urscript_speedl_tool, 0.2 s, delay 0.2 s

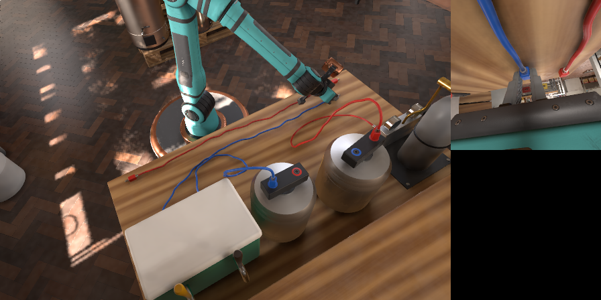R 369 873 855, 65 70 30, -42 0 91, 16. Camera 893, -8 82 57, 100 10 0

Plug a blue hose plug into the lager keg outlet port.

speedl(in_tool([-0.066, -0.048, -0.180, 0.15, 0.28, -0.48]), a=5)
rq_move(255)
